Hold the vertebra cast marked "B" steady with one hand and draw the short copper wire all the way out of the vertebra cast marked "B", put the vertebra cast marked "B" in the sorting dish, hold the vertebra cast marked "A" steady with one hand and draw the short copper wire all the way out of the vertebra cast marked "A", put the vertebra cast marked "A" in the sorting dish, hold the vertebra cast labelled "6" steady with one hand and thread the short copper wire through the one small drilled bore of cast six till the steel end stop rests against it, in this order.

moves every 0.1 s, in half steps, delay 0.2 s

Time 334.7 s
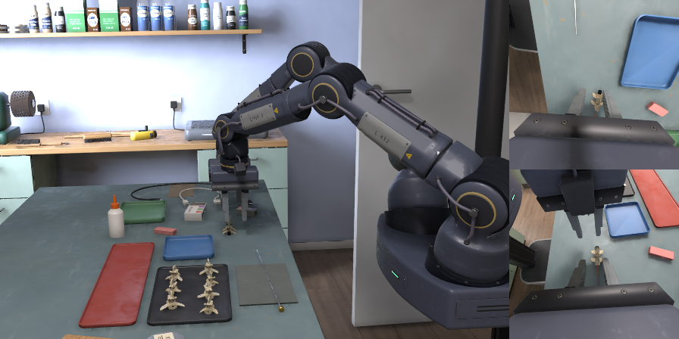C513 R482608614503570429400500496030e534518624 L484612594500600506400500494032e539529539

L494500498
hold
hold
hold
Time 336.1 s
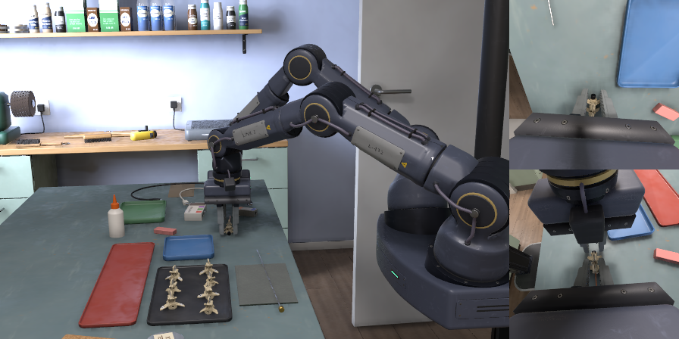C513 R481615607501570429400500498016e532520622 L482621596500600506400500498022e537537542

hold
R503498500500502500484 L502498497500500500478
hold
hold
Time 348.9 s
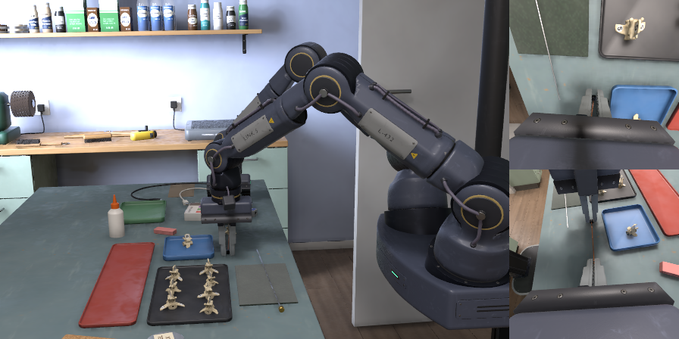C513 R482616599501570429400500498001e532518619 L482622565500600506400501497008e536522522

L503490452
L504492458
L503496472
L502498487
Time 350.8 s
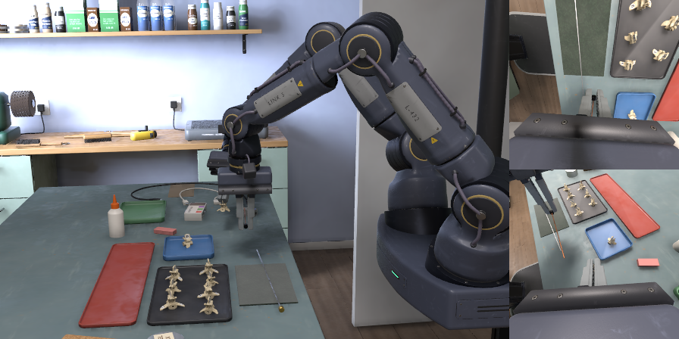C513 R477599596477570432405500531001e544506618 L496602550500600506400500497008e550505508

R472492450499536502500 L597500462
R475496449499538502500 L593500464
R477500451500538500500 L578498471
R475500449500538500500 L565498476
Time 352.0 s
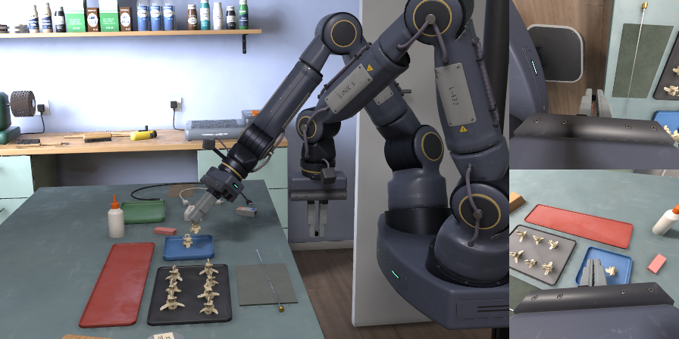C513 R462605569436569467455501589001e548501597 L529602537500600506400500497008e573492493

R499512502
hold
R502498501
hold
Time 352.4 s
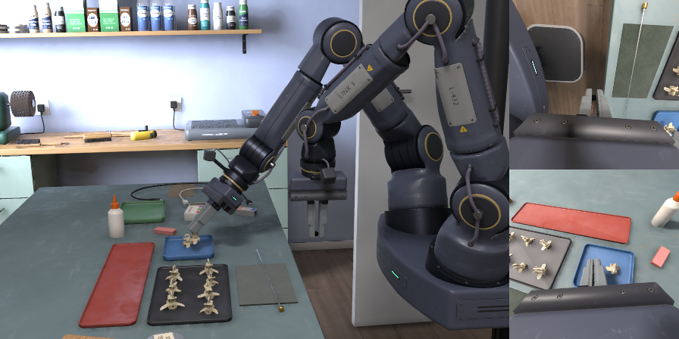C513 R461609569433569471460500592001e546505585 L529602537500600506400500497008e573492493

hold
hold
hold
R502500501
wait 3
R503506500
R503514500
R503518500
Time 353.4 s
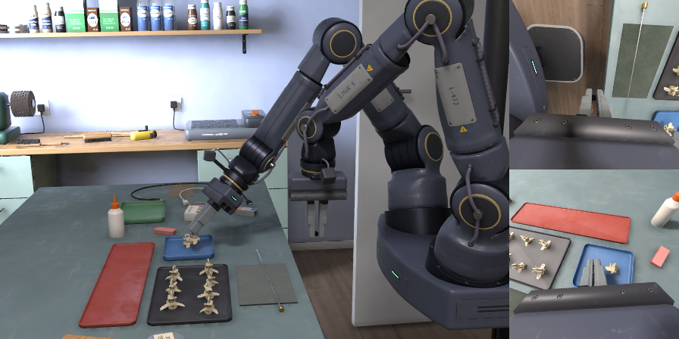C513 R461610569433569471460500592001e545505584 L529602537500600506400500497008e573492493

R503518500
R503514500
R503508500500500500515
R503504500
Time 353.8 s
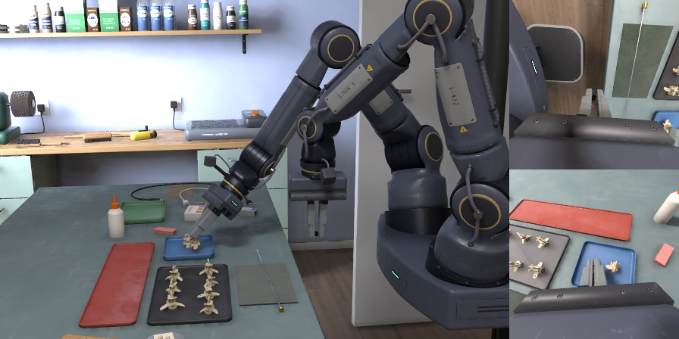C513 R461613569433569471460500592001e544507582 L529602537500600506400500497008e573492493

hold
hold
hold
hold
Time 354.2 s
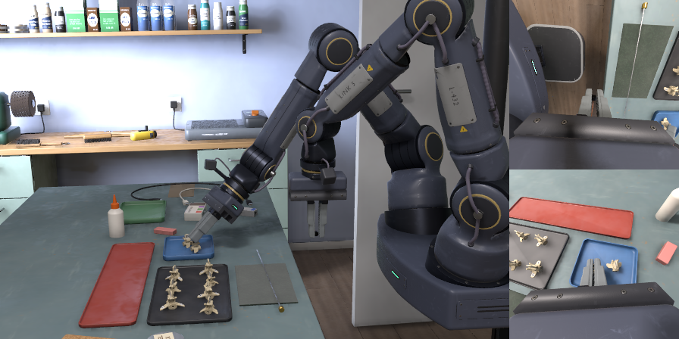C513 R462615569433569471460500592001e543508581 L529602537500600506400500497008e573492493

hold
hold
R502484501
R501470498500498500500
R504458491500484500500
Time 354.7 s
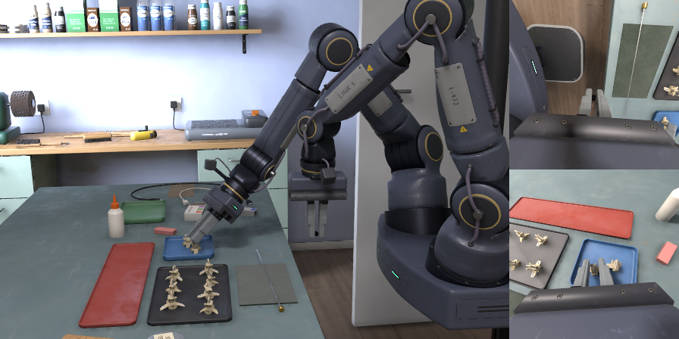C513 R462614569434569471460500592016e544508581 L529602537500600506400500497008e573492493

R506452482498468499524
R507452470499462502500
R508458459499460502500e503492550
R513472445500458500500
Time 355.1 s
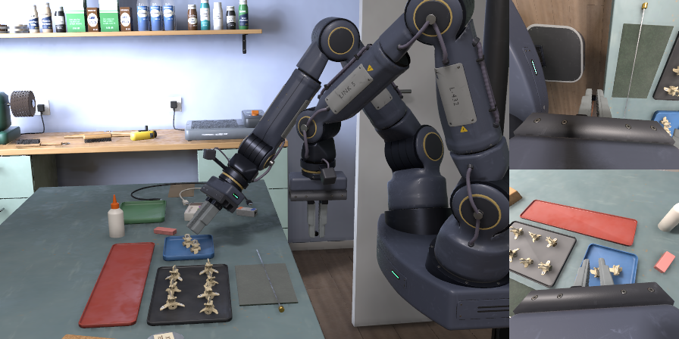C513 R462606566439569462447500585016e546503598 L529602537500600506400500497008e573492493

R514484443500460500500
R515492439500460500500
R516494437500460500500
R515496439500460500500
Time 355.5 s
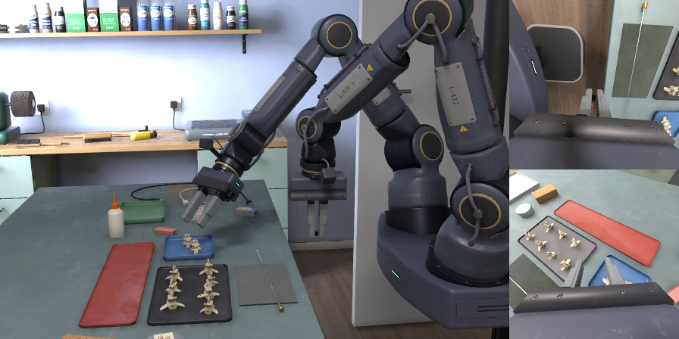C513 R464601557450569447428500569040e545503599 L529602537500600506400500497008e573492493

R515498439497460500500
R515498439497460500500
R515498442500460500500
R515496442500462500500
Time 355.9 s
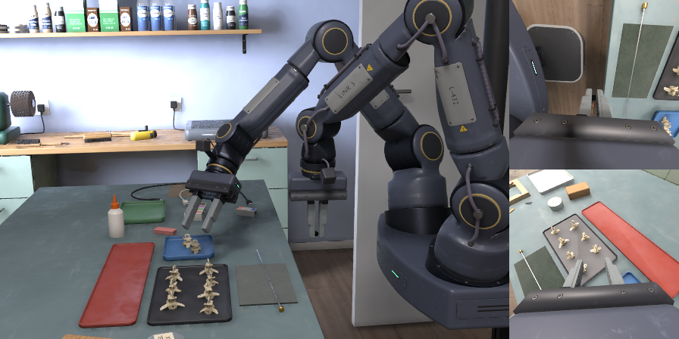C513 R467600542470568433409500542040e540508593 L529602537500600506400500497008e573492493

R515496442499462502500
R517498443497460500500
R516502445498460499500
R516508445500460500500
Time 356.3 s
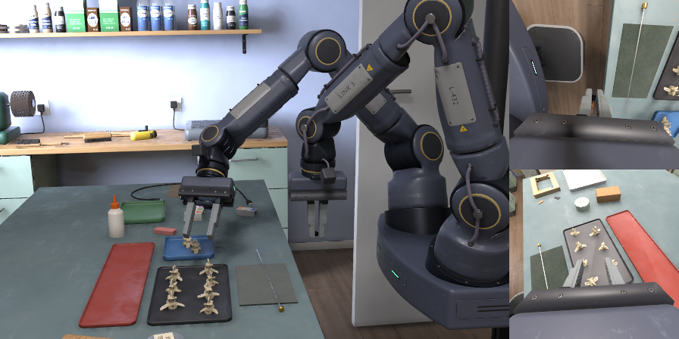C513 R469600531487568428402500518040e537511589 L529602537500600506400500497008e573492493

R516512447499462502500
R516522455499466502500e472550464
R514530463500472500500
R512530474500482500500
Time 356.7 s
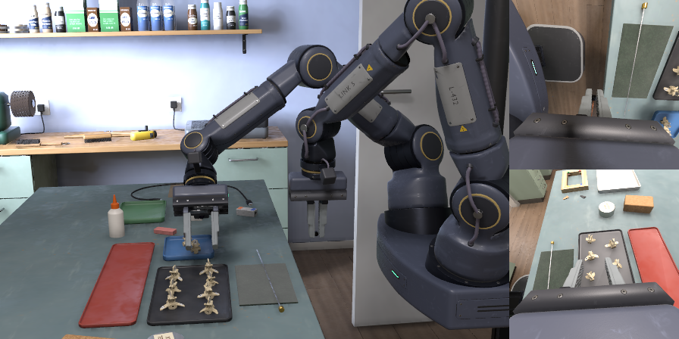C513 R472602519508568427401500489040e531520583 L529602536500600506400500497008e573492493

R505522486
R504512495
hold
hold
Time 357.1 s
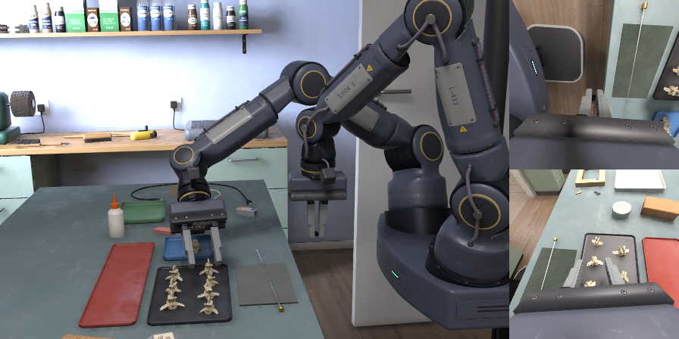C513 R474608513518568429403500475040e527528578 L529602536500600506400500497008e573492493

hold
hold
R504504495500500500476
R505510489
R509516482
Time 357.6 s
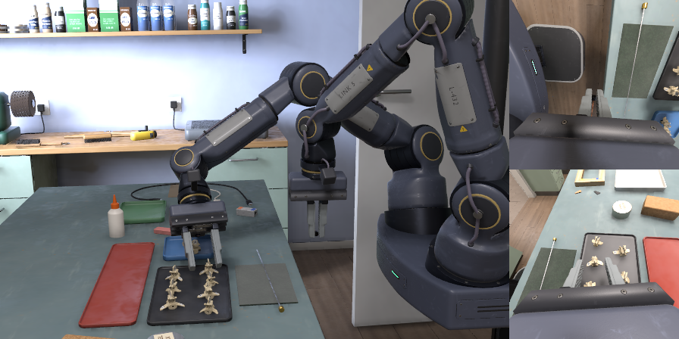C513 R474609513518568429403500475040e527528577 L529602536500600506400500497008e573492493

R508518479
R509518482
R505514486
R504508491
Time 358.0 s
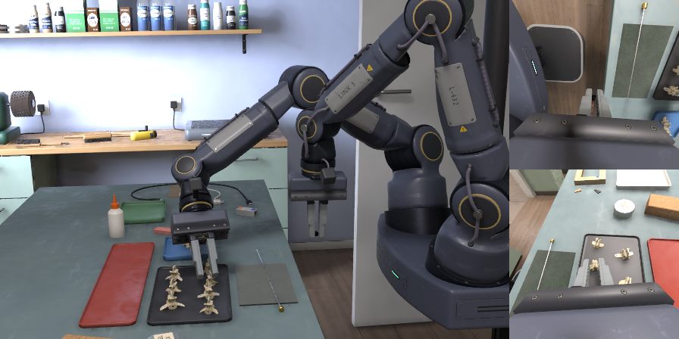C513 R476612509518568429403500475016e526530576 L529602536500600506400500497008e573492493

R505504494
hold
hold
R502498501499500502484
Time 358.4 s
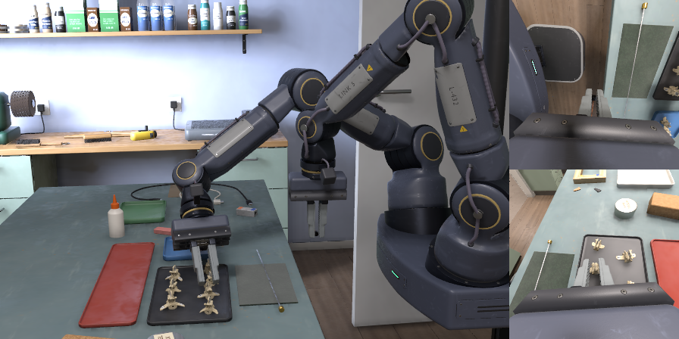C513 R476614508518568429403500475016e526531574 L529602536500600506400500497008e573492493

hold
R502498501500500500500
hold
hold
hold
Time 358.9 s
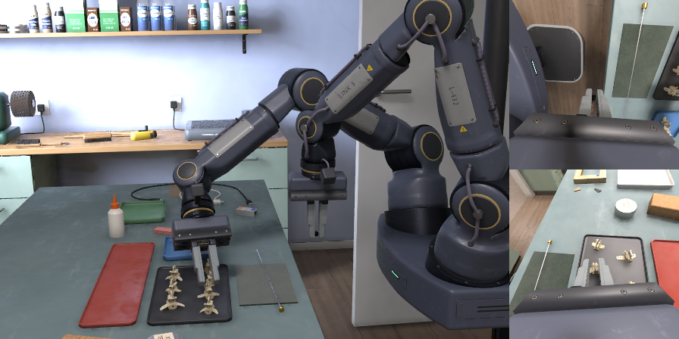C513 R476614508518568429403500475015e526531574 L529602536500600506400500497008e573492493

hold
hold
R502486501500500500505 L502500501500500500505
R502468501
R502446511
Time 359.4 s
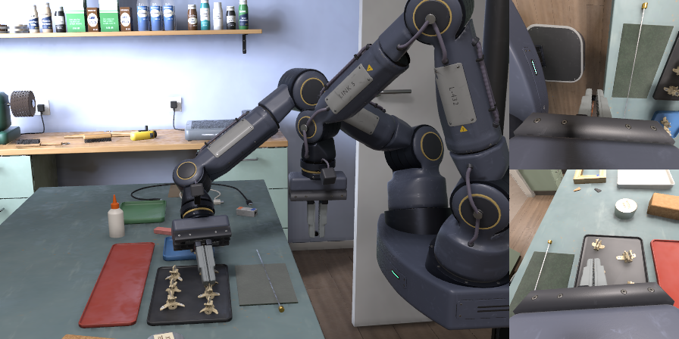C513 R476614508518568429403500475001e526531575 L529602536500600506400500497008e573492493

R503434527
R505448561
R509472593
R507492612500504500500e509468556
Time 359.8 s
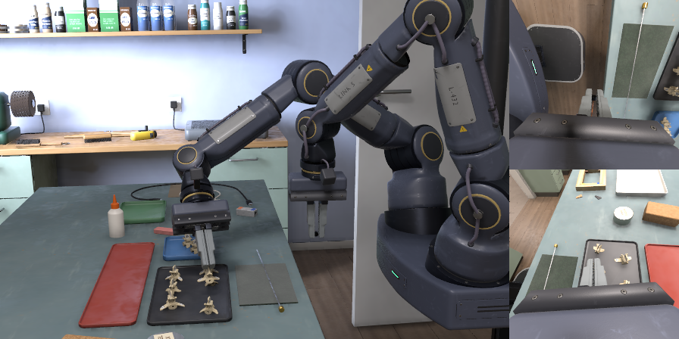C513 R476605510518568429403500475001e529525577 L529602536500600506400500497009e573492493

R507496612500508500500e511470555
R508498615500510500500e512474558
R507500612500510500500e510478557 L500498500
R508500610500510500500e510482554 L492498504
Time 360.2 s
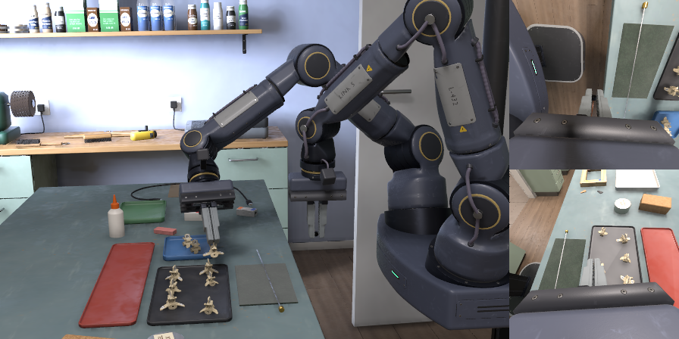C513 R477601531516568428402500479001e532517588 L529602537500600506400500497009e573492493

R507498609500510500500 L478498509
R506498611501510498500 L458500516
R506500614501510498500 L438500524
R507500609500508500500 L420500531e449522539
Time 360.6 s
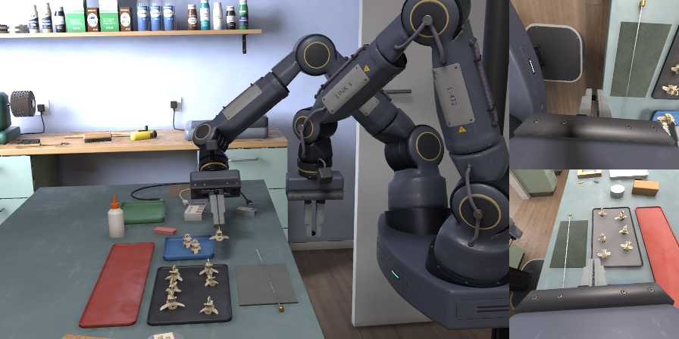C513 R479601555510567427401499486001e535513601 L527602537500600506400500497009e572493494

R507498612500508500500 L408498534
R507498609500508500500 L405498535
R508500605500508500500 L404498536
R509506593 L404500536
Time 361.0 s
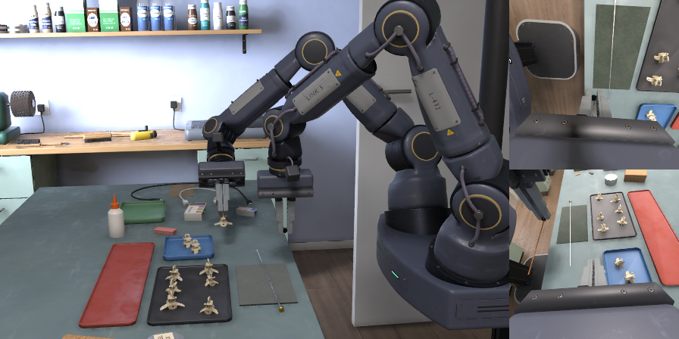C513 R480601578505567426400500493001e537511612 L511602544501600506400501497009e561497501

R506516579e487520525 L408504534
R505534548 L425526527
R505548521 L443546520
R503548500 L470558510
